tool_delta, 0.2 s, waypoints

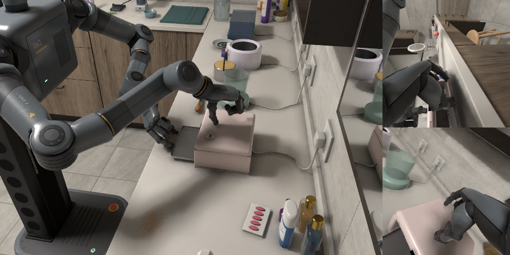R 108 570 839, 22 97 6, 94 -23 26, 47, tips 17 3 123, 27 89 124, 6 44 75, -13 40 67. L -68 657 849, 77 61 -16, 11 12 99, 27, tips 15 -16 124, 26 -74 125, 6 -44 68, -13 -41 60. Camera 1524, -1 59 81, 100 1 0

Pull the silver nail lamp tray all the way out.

R498499506499500500501t498500499i500500500m500500500r500500501 L512501485500500501486t505465491i497533489m500500498r500499498
